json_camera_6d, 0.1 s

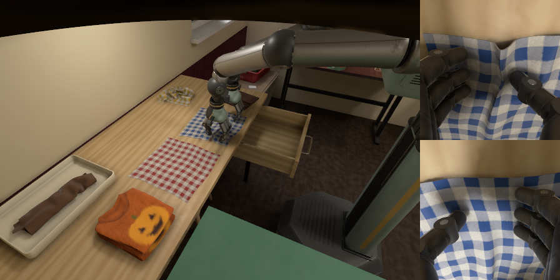R 100 -125 1164, 0 76 64, 90 27 -33, 52, tips 0 -35 145, 23 34 147, 0 34 147, -23 34 146. L 28 -26 1046, 0 77 64, -90 -27 34, 41, tips 0 30 145, 23 -31 146, 0 -29 146, -23 -28 146. Base. Camera 1446, 1 -77 -64
{"right": {"position": [0.100, -0.125, 1.164], "rotation": [0.427, -0.584, 0.690, 0.904, 0.273, -0.329], "gripper": 0.052, "thumb": [0.000, -0.035, 0.145], "index": [0.023, 0.034, 0.147], "middle": [0.000, 0.034, 0.147], "ring": [-0.023, 0.034, 0.146]}, "left": {"position": [0.028, -0.026, 1.046], "rotation": [-0.432, 0.575, -0.695, -0.902, -0.272, 0.335], "gripper": 0.041, "thumb": [0.000, 0.030, 0.145], "index": [0.023, -0.031, 0.146], "middle": [0.000, -0.029, 0.146], "ring": [-0.023, -0.028, 0.146]}, "base": [0.000, 0.000, 0.000]}

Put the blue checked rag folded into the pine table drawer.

{"right": {"position": [0.100, -0.124, 1.165], "rotation": [0.427, -0.584, 0.691, 0.904, 0.273, -0.328], "gripper": 0.048, "thumb": [0.000, -0.030, 0.145], "index": [0.023, 0.031, 0.147], "middle": [0.000, 0.032, 0.147], "ring": [-0.023, 0.032, 0.146]}, "left": {"position": [0.028, -0.023, 1.047], "rotation": [-0.432, 0.575, -0.695, -0.902, -0.265, 0.341], "gripper": 0.045, "thumb": [0.000, 0.032, 0.145], "index": [0.023, -0.030, 0.147], "middle": [0.000, -0.032, 0.147], "ring": [-0.023, -0.030, 0.147]}, "base": [0.000, 0.000, 0.000]}
